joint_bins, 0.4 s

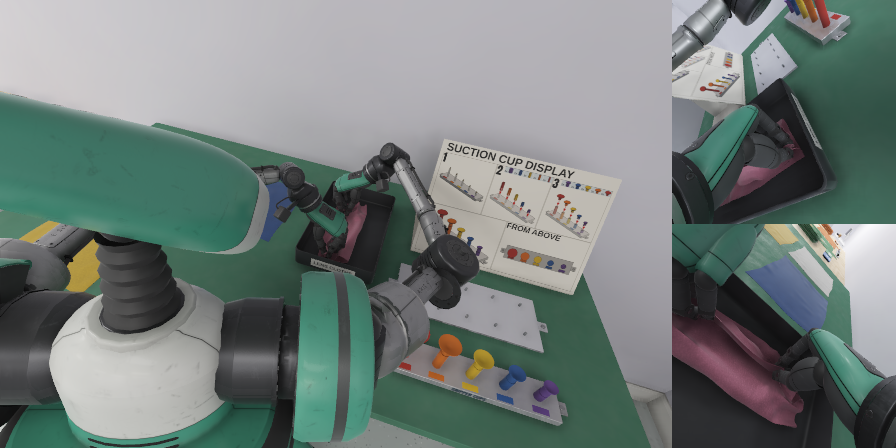R joints 83 51 -60 69 106 -81 -64, 604 -279 22, 1 0 -100, 22 98 0, 0, tips 18 38 126, 22 51 126, 4 45 124, -13 47 122, -28 49 109. L joints 101 -3 -90 72 110 -58 -39, 437 -231 21, 0 -3 -100, 29 96 -3, 0, tips 13 -36 125, 20 -50 125, 4 -49 127, -12 -47 122, -28 -49 109. Torso joints 162. Base. Camera -119 -159 619, 74 -11 -67, -4 -99 11

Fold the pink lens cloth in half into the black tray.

130 129 129 131 128 127 132 53 126 102 133 129 150 132 128 148 130 128 144 128 127 143 129 130 131 130 132 128 126 130 55 126 154 133 129 107 131 128 108 130 127 113 129 127 113 129 128 128 128 128
